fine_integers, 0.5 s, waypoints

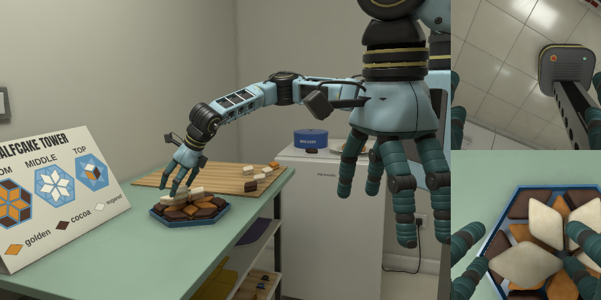R 607 -338 104, 42 -24 -88, -50 -87 0, 69, tips 19 -43 131, 19 42 131, -19 43 131, -19 -44 131. L 360 337 270, 0 0 -100, 0 -100 0, 112, tips 19 66 131, 19 -66 131, -19 -66 131, -19 66 131. Base. Camera 569 688 419, -10 -97 -21, -99 11 -4
60680,-33758,10351,28255,-7554,7251,6898,1857,-4281,13119,1857,4236,13146,-1857,4318,13064,-1857,-4359,13135,35989,33703,27040,-31412,-12,30,11170,1857,6610,13104,1857,-6614,13101,-1857,-6614,13101,-1857,6612,13102,0,0,0

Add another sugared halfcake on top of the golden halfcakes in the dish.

60622,-33762,7191,28255,-7556,7247,6942,1857,-4302,13118,1857,4273,13145,-1857,3502,13074,-1857,-3359,13135,35982,33709,27040,-31406,-12,34,11170,1857,6612,13103,1857,-6614,13101,-1857,-6614,13101,-1857,6616,13100,5,-25,-2
